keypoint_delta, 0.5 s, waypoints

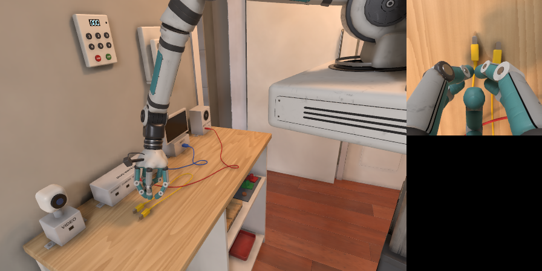R -211 455 614, -14 93 -33, -7 32 94, 23, tips 0 -14 147, 14 -4 146, 13 18 146, 13 -17 94, -21 -7 147. Base. Camera 512, -3 39 92, 100 9 0

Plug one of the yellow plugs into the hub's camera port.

R465533488530492482530501488t500500500i500500500m500500500r500500500l499501500 B500501500
